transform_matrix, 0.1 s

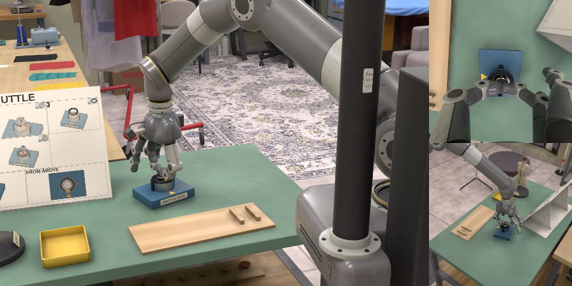R 634 379 65, 4 1 -100, 89 45 5, 0, tips 0 -10 156, 30 95 176, 0 10 159, -30 95 176. Camera -808 477 678, 93 -15 -35, -17 -99 -2
matrix: -0.449 0.892 0.044 0.634 0.893 0.449 0.015 0.379 -0.007 0.046 -0.999 0.065; gripper: 0.000; thumb: 0.000 -0.010 0.156; index: 0.030 0.095 0.176; middle: 0.000 0.010 0.159; ring: -0.030 0.095 0.176

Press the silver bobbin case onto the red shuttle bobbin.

matrix: -0.450 0.892 0.045 0.633 0.893 0.449 0.014 0.378 -0.008 0.047 -0.999 0.068; thumb: 0.000 0.005 0.146; middle: 0.000 -0.015 0.141; ring: -0.030 0.096 0.176
